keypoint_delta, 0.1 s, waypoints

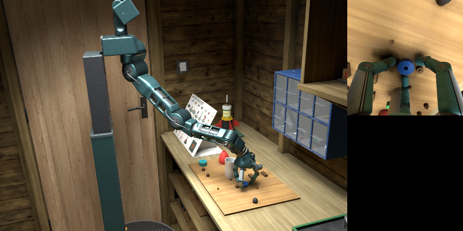R 290 802 1321, 0 100 0, -100 0 -5, 50, tips 0 -32 153, 29 17 152, -29 17 152. Base. Camera 1627, -2 32 95, 100 5 0

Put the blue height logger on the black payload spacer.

R499500499490499500512500501t500507500i495497500m505497500 B500500500
